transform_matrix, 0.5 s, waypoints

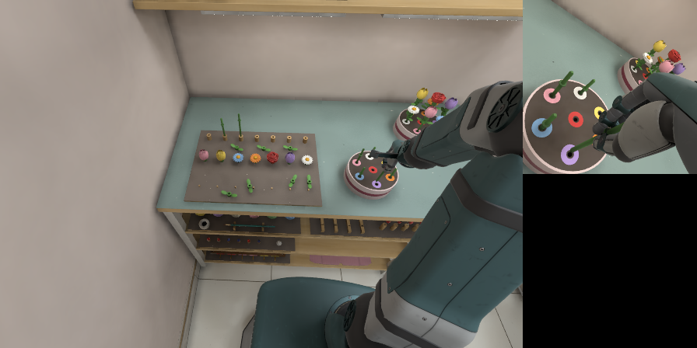R 522 -135 160, 1 0 -100, 95 -32 0, 0, tips 15 41 124, 24 54 126, 6 55 125. Camera 11 182 790, 56 8 -82, 14 -99 0
matrix: 0.316 0.949 0.005 0.522 0.949 -0.316 0.002 -0.135 0.004 0.004 -1.000 0.160; gripper: 0.000; thumb: 0.015 0.041 0.124; index: 0.024 0.054 0.126; middle: 0.006 0.055 0.125

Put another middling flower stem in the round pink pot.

matrix: 0.316 0.949 0.006 0.521 0.949 -0.316 -0.003 -0.138 -0.001 0.006 -1.000 0.155; thumb: 0.016 0.043 0.123; index: 0.024 0.052 0.124; middle: 0.006 0.054 0.125
